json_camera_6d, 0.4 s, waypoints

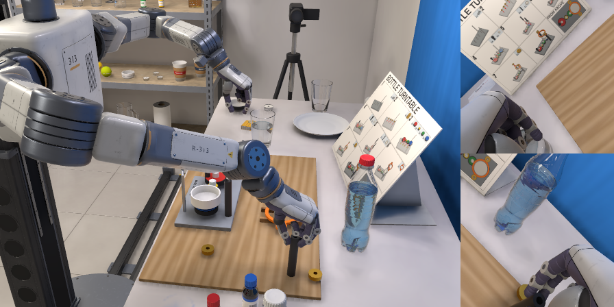R 130 174 932, 1 88 47, 100 -4 6, 9, tips 15 35 124, 24 58 125, 6 60 125, -10 40 63, -21 39 57. L 25 -137 1420, 0 89 46, -96 -13 25, 14, tips 15 -26 124, 15 -68 126, 6 -43 74, -9 -40 66, -21 -39 59. Camera 689, 0 -89 -46
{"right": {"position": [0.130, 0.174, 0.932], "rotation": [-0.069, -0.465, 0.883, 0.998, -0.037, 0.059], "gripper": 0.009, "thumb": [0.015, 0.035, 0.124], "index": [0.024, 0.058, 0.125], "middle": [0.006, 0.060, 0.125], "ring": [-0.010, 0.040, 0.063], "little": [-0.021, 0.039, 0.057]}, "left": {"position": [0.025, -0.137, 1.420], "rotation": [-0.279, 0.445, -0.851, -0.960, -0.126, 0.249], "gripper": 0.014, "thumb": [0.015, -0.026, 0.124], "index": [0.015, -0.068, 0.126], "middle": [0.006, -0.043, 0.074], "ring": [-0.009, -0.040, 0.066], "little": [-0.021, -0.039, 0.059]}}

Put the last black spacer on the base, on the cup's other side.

{"right": {"position": [0.094, 0.120, 0.940], "rotation": [-0.205, -0.453, 0.868, 0.979, -0.098, 0.180], "gripper": 0.000, "thumb": [0.017, 0.048, 0.120], "index": [0.022, 0.051, 0.123], "middle": [0.005, 0.054, 0.122], "ring": [-0.010, 0.040, 0.059], "little": [-0.021, 0.040, 0.054]}, "left": {"position": [0.025, -0.137, 1.420], "rotation": [-0.288, 0.443, -0.849, -0.958, -0.130, 0.257], "gripper": 0.014, "thumb": [0.015, -0.027, 0.124], "index": [0.016, -0.067, 0.125], "middle": [0.006, -0.043, 0.073], "ring": [-0.010, -0.040, 0.065], "little": [-0.021, -0.039, 0.058]}}
